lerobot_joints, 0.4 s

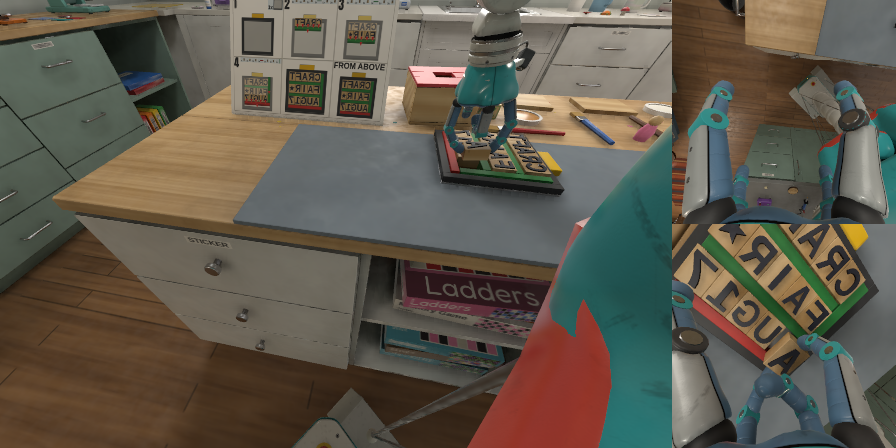R joints 29 97 -58 119 -99 70 88, 275 -502 67, -15 -12 -98, -60 80 -1, 68, tips 0 -98 105, 28 0 126, 0 -17 79, -20 0 124. L joints 131 23 -88 33 -55 115 -48, 488 63 540, -1 0 -100, 0 -100 0, 126, tips 0 73 123, 73 0 123, 0 -73 123, -73 0 123. Torso joints 439. Base. Head -42 45. Camera 137 -54 273, 53 -47 -71, -67 -74 0
{"right_j1.pos": 29.5, "right_j2.pos": 97.5, "right_j3.pos": -58.0, "right_j4.pos": 119.1, "right_j5.pos": -98.9, "right_j6.pos": 69.6, "right_j7.pos": 87.8, "right_grip.pos": 54, "right_thumb_x.pos": 0.0, "right_thumb_y.pos": -98.3, "right_thumb_z.pos": 105.2, "right_index_x.pos": 28.5, "right_index_y.pos": 0.0, "right_index_z.pos": 126.4, "right_middle_x.pos": 0.0, "right_middle_y.pos": -17.3, "right_middle_z.pos": 79.1, "right_ring_x.pos": -20.2, "right_ring_y.pos": 0.0, "right_ring_z.pos": 123.6, "left_j1.pos": 130.8, "left_j2.pos": 23.5, "left_j3.pos": -88.2, "left_j4.pos": 33.4, "left_j5.pos": -55.0, "left_j6.pos": 114.9, "left_j7.pos": -47.6, "left_grip.pos": 100, "left_thumb_x.pos": 0.0, "left_thumb_y.pos": 72.7, "left_thumb_z.pos": 123.1, "left_index_x.pos": 72.8, "left_index_y.pos": 0.0, "left_index_z.pos": 123.1, "left_middle_x.pos": 0.0, "left_middle_y.pos": -72.8, "left_middle_z.pos": 123.1, "left_ring_x.pos": -72.8, "left_ring_y.pos": 0.0, "left_ring_z.pos": 123.1, "t1.pos": 438.5, "forward.pos": 0.0, "left.pos": 0.0, "turn_left.pos": 0.0, "pan.pos": -41.9, "tilt.pos": 44.9}

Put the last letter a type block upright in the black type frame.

{"right_j1.pos": 31.8, "right_j2.pos": 95.8, "right_j3.pos": -61.7, "right_j4.pos": 117.8, "right_j5.pos": -100.0, "right_j6.pos": 69.5, "right_j7.pos": 88.1, "right_grip.pos": 54, "right_thumb_x.pos": 0.0, "right_thumb_y.pos": -97.6, "right_thumb_z.pos": 105.2, "right_index_x.pos": 13.3, "right_index_y.pos": 0.0, "right_index_z.pos": 121.8, "right_middle_x.pos": 0.0, "right_middle_y.pos": -17.3, "right_middle_z.pos": 78.9, "right_ring_x.pos": -4.0, "right_ring_y.pos": 0.0, "right_ring_z.pos": 116.3, "left_j1.pos": 130.8, "left_j2.pos": 23.6, "left_j3.pos": -88.2, "left_j4.pos": 33.6, "left_j5.pos": -55.0, "left_j6.pos": 114.8, "left_j7.pos": -47.5, "left_grip.pos": 100, "left_thumb_x.pos": 0.0, "left_thumb_y.pos": 72.7, "left_thumb_z.pos": 123.1, "left_index_x.pos": 72.8, "left_index_y.pos": 0.0, "left_index_z.pos": 123.1, "left_middle_x.pos": 0.0, "left_middle_y.pos": -72.8, "left_middle_z.pos": 123.1, "left_ring_x.pos": -72.8, "left_ring_y.pos": 0.0, "left_ring_z.pos": 123.1, "t1.pos": 439.0, "forward.pos": 0.0, "left.pos": -0.1, "turn_left.pos": 0.0, "pan.pos": -41.9, "tilt.pos": 44.9}
